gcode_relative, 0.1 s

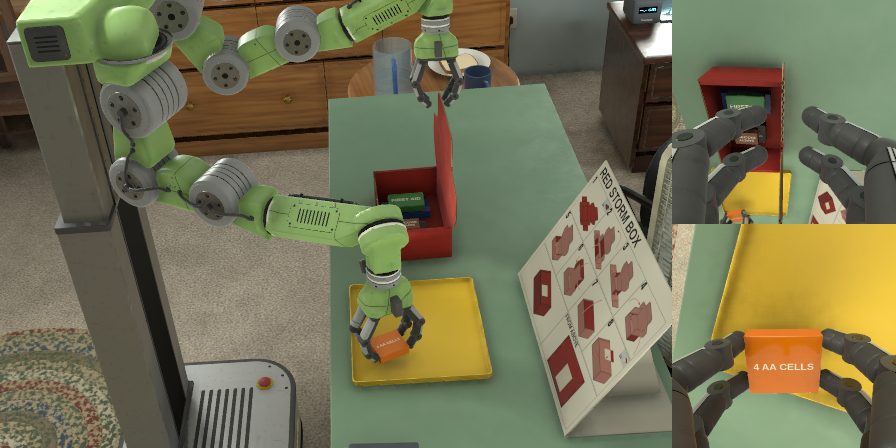R 476 -406 53, 0 -1 -100, 91 40 0, 53, tips 18 -35 147, 18 35 147, -18 34 146, -18 -35 147. L 623 150 238, -1 -19 -98, 100 2 -1, 26, tips 18 21 147, 18 -22 147, -18 -21 146, -18 21 147. Base. Camera 453 -1561 1172, -4 81 -59, 100 -1 -8

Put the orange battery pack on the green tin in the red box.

T1 G91 G1 X6.6 Y18.3 Z10.6 A-0.2 B-0.1 C6.7 S38.2
T2 G91 G1 X0.0 Y0.0 Z0.0 A0.0 B0.0 C0.0 S26.0
